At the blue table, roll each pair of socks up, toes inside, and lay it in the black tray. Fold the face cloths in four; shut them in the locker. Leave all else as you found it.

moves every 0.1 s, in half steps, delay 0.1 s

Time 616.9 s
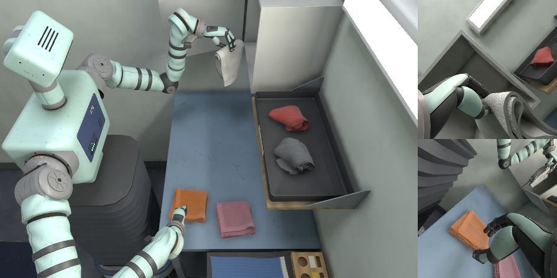C550 R468741354504598520519479596040t513513604i517565605m504566605e420674272 L516647481554584497416554505002t501470603i518459605m505452609e450691488

L526486525500492496500i498516492
L526486525500492496500t516472489i498516492m502517491
L526486525500492496500
L526484525500494496500m502517491
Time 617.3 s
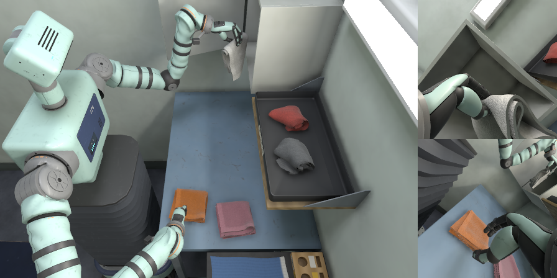C550 R468741354504598520519479596040t513513604i517565605m504566605e420674272 L523644487555583500417555501001t499471602i517461604m502453608e451688489

L528486523500494496500m502518491
L529492515498494496500
L529496509
L530500505i498515492
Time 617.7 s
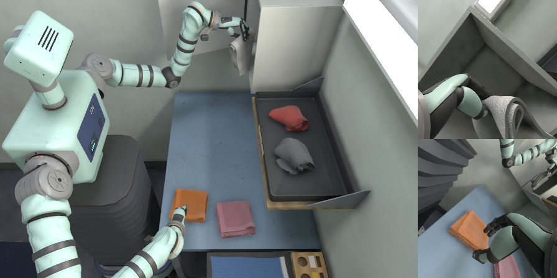C550 R468741354504598520519479596040t513513604i517565605m504566605e420674272 L530642491557582502418557497001t499471603i517461604m503453609e453685489

L530500505t516471489
L529498507
L529498507
L530500505
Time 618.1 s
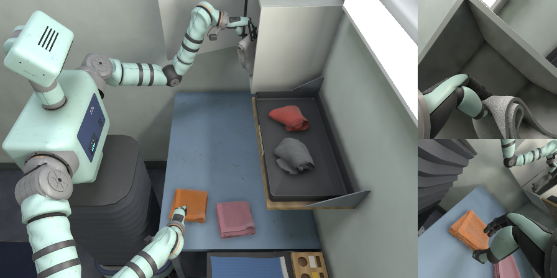C550 R468741354504598520519479596040t513513604i517565605m504566605e420674272 L537643492557582502418557497001t499471603i518462604m503454609e455682489

L528500505
L516498503
hold
hold
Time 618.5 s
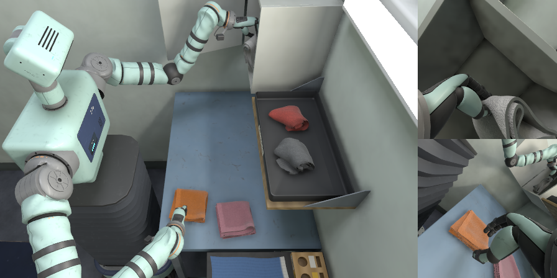C550 R468741354504598520519479596040t513513604i517565605m504566605e420674272 L543644493557582502418557497001t499471603i518462604m503454609e456680489

hold
hold
hold
hold
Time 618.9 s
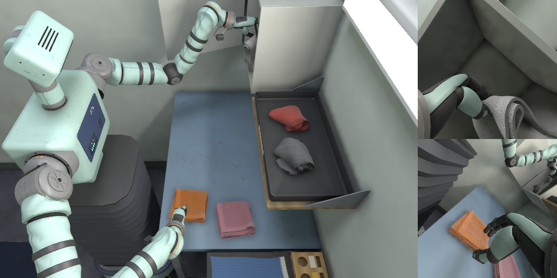C550 R468741354504598520519479596040t513513604i517565605m504566605e420674272 L542644493557582502418557497001t499471603i518462604m503454609e456680489

hold
hold
hold
hold
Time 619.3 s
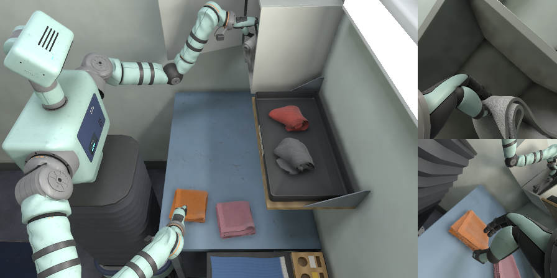C550 R468741354504598520519479596040t513513604i517565605m504566605e420674272 L543644493557582502418557497001t499471603i518462604m503454609e456680489

hold
hold
hold
hold
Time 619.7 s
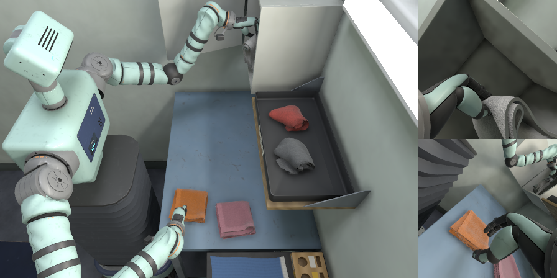C550 R468741354504598520519479596040t513513604i517565605m504566605e420674272 L542644493557582502418557497001t499471603i518462604m503454609e456680489

L504502500
L512506501
L516508502
L516508502
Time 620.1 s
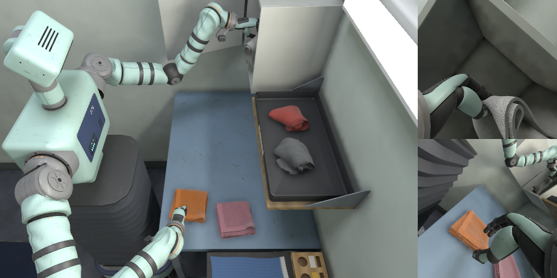C550 R468741354504598520519479596040t513513604i517565605m504566605e420674272 L545645493557582502418557497001t499471603i518462604m503454609e456680489

L516508502
L516508500
L518508500
L522510502
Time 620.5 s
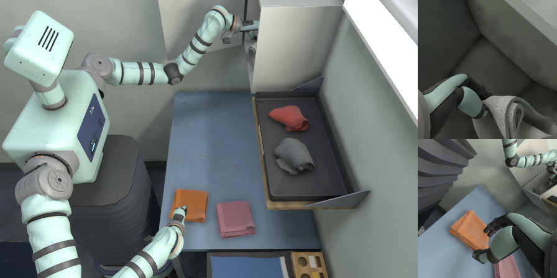C550 R468741354504598520519479596040t513513604i517565605m504566605e420674272 L549648493557582502418557497001t499471603i518462604m503454609e456679488

L524510502
L522512502
L522512500
L522512500
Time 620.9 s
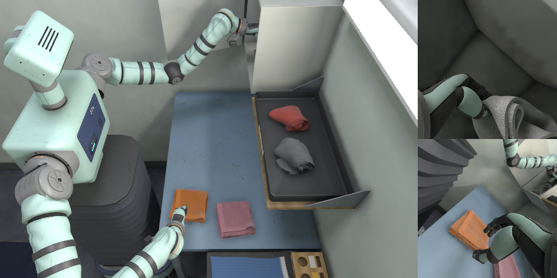C550 R468741354504598520519479596040t513513604i517565605m504566605e420674272 L555651494557582502418557497001t499471603i518462604m503454609e457678487

L522514502
L520516502
L518516502500500500500
L518516502
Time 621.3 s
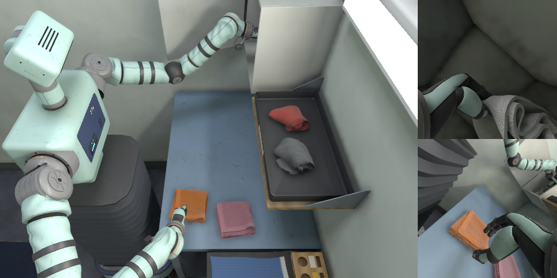C550 R468741354504598520519479596040t513513604i517565605m504566605e420674272 L560655494557582502418557497001t499471603i518462604m503454609e458676486

L520516502500500500500
L520516500
L518516500500500500500
L518518502
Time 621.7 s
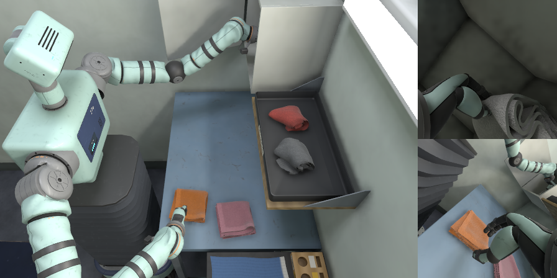C550 R468741354504598520519479596040t513513604i517565605m504566605e420674272 L565659494556582502418557497001t499471603i518462604m503454609e460675485

L516518502500500502500
L512520501
L510520501
L512520501
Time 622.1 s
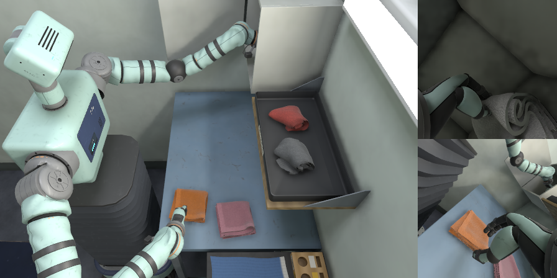C550 R468741354504598520519479596040t513513604i517565605m504566605e420674272 L569665494555583502417555497001t499471603i518462604m503454609e461673484

L512518501500500500500
L510520501
L512520499500500502500
L512518499
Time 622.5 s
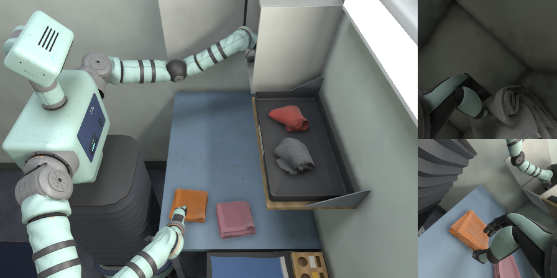C550 R468741354504598520519479596040t513513604i517565605m504566605e420674272 L573670494555583502417555497001t499471603i518462604m503454609e461672484

L504510500
hold
hold
hold
hold
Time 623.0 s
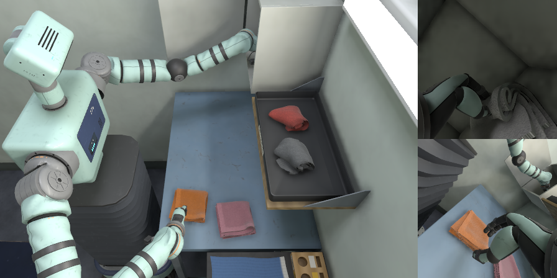C550 R468741354504598520519479596040t513513604i517565605m504566605e420674272 L574672494554584502416555497001t499471603i518462604m503454609e462670483

hold
L500496500500500496500t516475491i498511494m501514492
L504496500501500494500t514491498i500495500m500499497
L504496502501500492500t514509502i500480502m501487498
L504492500501500492500t514514502i500478502m502484498
L504492500499500492500t514516501i499478499m502485497
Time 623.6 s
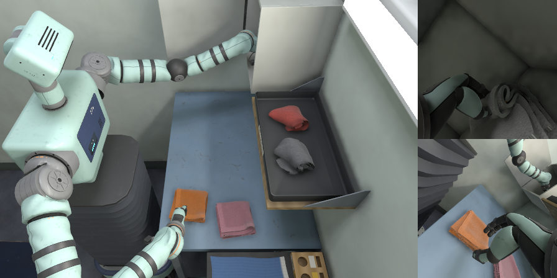C550 R468741354504598520519479596040t513513604i517565605m504566605e420674272 L575672494557582502418558498008t502472603i518455605m502449608e462671483

L502494500499500492500t508513499i499486498
L502494500501500492500t506509499i500495499m501496499
L504492500501500490500t503507500m500501500
L506490501501500490500t501504500m500501500
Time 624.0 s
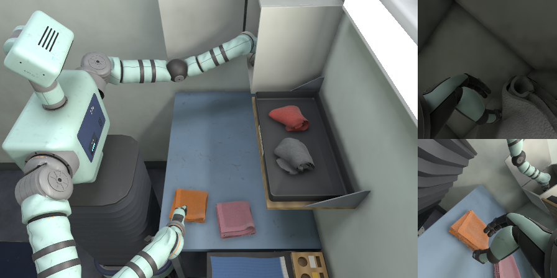C550 R468741354504598520519479596040t513513604i517565605m504566605e420674272 L577671494562578502422562498041t516487604i517434605m504434605e462671483

L506492501501498490500i500502500
L504492500501498490500t499500500
L504490500499500492500t498498501
L502482500t497497501
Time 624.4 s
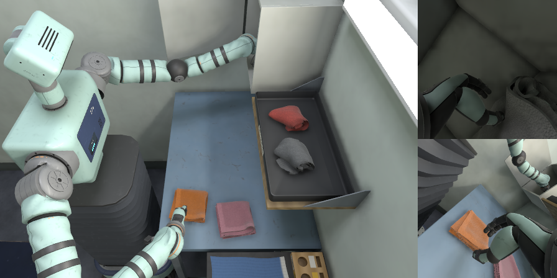C550 R468741354504598520519479596040t513513604i517565605m504566605e420674272 L579669495568574503427568497043t517491604i518436605m504436605e462671482

L498474500500500498500t497496501
L496470500t498496500
L496470500
L496472500t499498500
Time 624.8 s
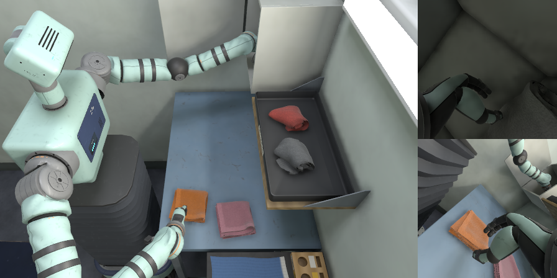C550 R468741354504598520519479596040t513513604i517565605m504566605e420674272 L580665494569572503428569497039t514487605i518436605m504435605e463668482

L496472500
L496470500
L494472501
L484478500
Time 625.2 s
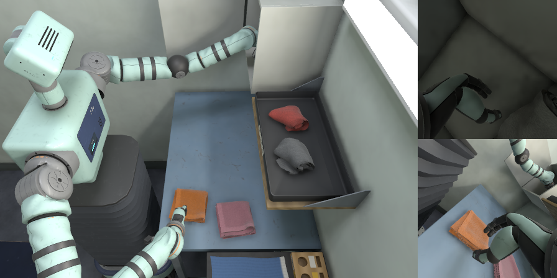C550 R468741354504598520519479596040t513513604i517565605m504566605e420674272 L580659494569572503428569497037t513485605i518436605m504435605e464665482

L472482499500500502500
L468486501
L468486501500500502500
L470486499500500504500
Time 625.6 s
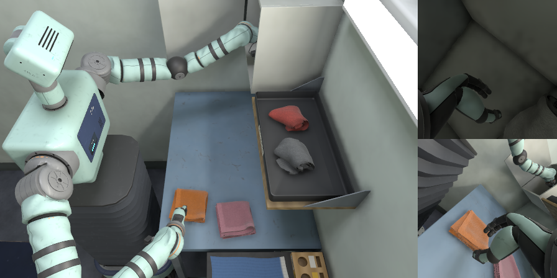C550 R468741354504598520519479596040t513513604i517565605m504566605e420674272 L575656494568573503427569497037t513485605i518436605m504435605e462669484

L472486499
L480490498
hold
hold
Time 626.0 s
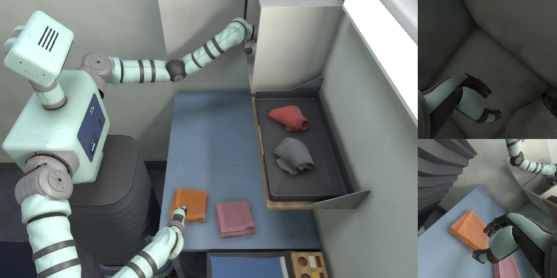C550 R468741354504598520519479596040t513513604i517565605m504566605e420674272 L570654494567574503426567497037t513485605i518436605m504435605e460673485

hold
L466498497500502502500i500499500e490526499
L432502492500504504500t500495499i500502500m500501500
L421504488t500499500i500501500
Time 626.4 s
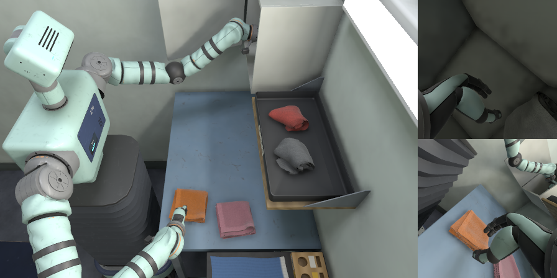C550 R468741354504598520519479596040t513513604i517565605m504566605e420674272 L565654493566575502425566498037t513485605i518436605m504435605e459676485

L419504488500502504500t500495499i500503500m500502500
L421504488499504506500t500502500i500500501m500501500
L423506489i500499500
L423506489500504504500i500499500
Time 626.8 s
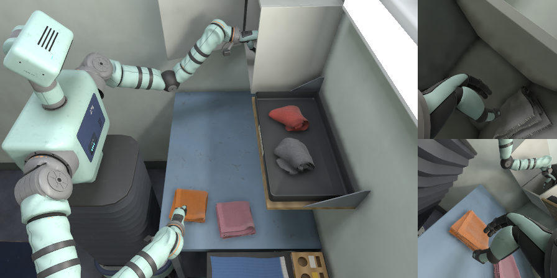C550 R468741354504598520519479596040t513513604i517565605m504566605e420674272 L548655491565576501424565499033t513483604i518437605m504437605e452688487

L423506489499504506500
L423504489499504506500
L425506485499504506500
L438520472501512508500e476528500
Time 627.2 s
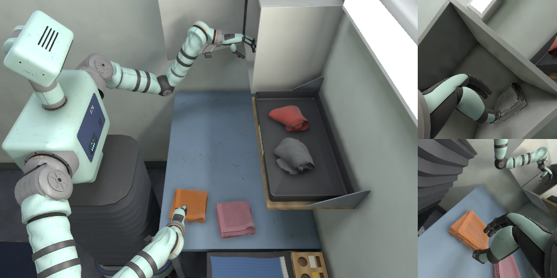C550 R468741354504598520519479596040t513513604i517565605m504566605e420674272 L531657488563578499422563501035t513485604i518437605m504437605e445696490

L454534455501520510500e478526494
L461538448501522512500
L463540448501522514500
L463540450501522514500
